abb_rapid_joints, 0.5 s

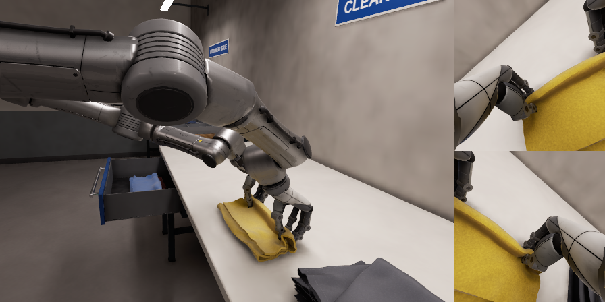R joints 89 28 -115 49 -85 34 -132, 806 -105 849, -7 0 -100, 100 0 -7, 4, tips 16 34 134, 27 54 136, 5 54 136, -12 53 132. L joints 63 26 -66 69 40 -64 60, 806 88 849, -7 0 -100, -100 1 7, 5, tips 16 -35 134, 26 -56 135, 4 -56 136, -12 -53 132. Torso joints 731. Base. Camera 432 -650 1227, 33 91 -24, 94 -34 3
T_ROB_R: MoveAbsJ [89.1,28.5,-115.3,49.2,-85.2,34.5,-131.9], vmax, fine, tool0;
T_ROB_R: g_MoveTo 3.8;
T_ROB_R: Set_thumb [15.9,34.4,134.2];
T_ROB_R: Set_index [27.2,54.4,135.6];
T_ROB_R: Set_middle [5.2,54.5,136.1];
T_ROB_R: Set_ring [-11.8,53.0,131.6];
T_ROB_L: MoveAbsJ [63.1,26.1,-66.2,68.8,39.8,-64.1,60.3], vmax, fine, tool0;
T_ROB_L: g_MoveTo 5.2;
T_ROB_L: Set_thumb [16.0,-34.6,133.8];
T_ROB_L: Set_index [25.8,-56.0,134.6];
T_ROB_L: Set_middle [3.8,-55.9,136.5];
T_ROB_L: Set_ring [-11.6,-52.6,131.9];
Set_torso [731.4];
Set_base [0.0,0.0,0.0];

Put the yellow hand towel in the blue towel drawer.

T_ROB_R: MoveAbsJ [97.8,32.3,-121.4,62.5,-91.7,32.3,-117.5], vmax, fine, tool0;
T_ROB_R: g_MoveTo 0.5;
T_ROB_R: Set_thumb [20.0,66.1,121.1];
T_ROB_R: Set_index [20.2,36.4,127.6];
T_ROB_R: Set_middle [5.1,43.2,130.3];
T_ROB_R: Set_ring [-11.7,51.5,131.0];
T_ROB_L: MoveAbsJ [63.1,31.2,-65.1,80.9,37.5,-69.4,65.3], vmax, fine, tool0;
T_ROB_L: g_MoveTo 0.4;
T_ROB_L: Set_thumb [20.0,-66.9,122.0];
T_ROB_L: Set_index [21.5,-39.4,128.0];
T_ROB_L: Set_middle [5.8,-41.7,130.8];
T_ROB_L: Set_ring [-11.5,-51.4,131.4];
Set_base [-0.1,-0.1,0.0];
